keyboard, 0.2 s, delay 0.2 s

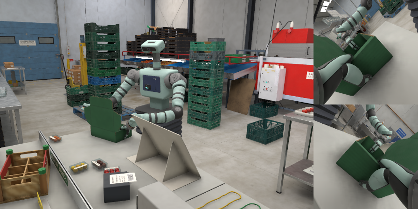R -432 638 1764, 16 98 -13, 74 -21 -63, 6, tips 12 31 103, 18 48 105, 3 50 104. L -227 638 1621, -14 99 9, 81 16 -56, 4, tips 13 -34 103, 17 -50 104, 3 -51 104. Base. Camera 655, 0 24 97, 100 -1 0

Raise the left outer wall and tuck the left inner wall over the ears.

R> x6 L> f5 j1 x4 thumb 1 2 2 index 1 -1 2
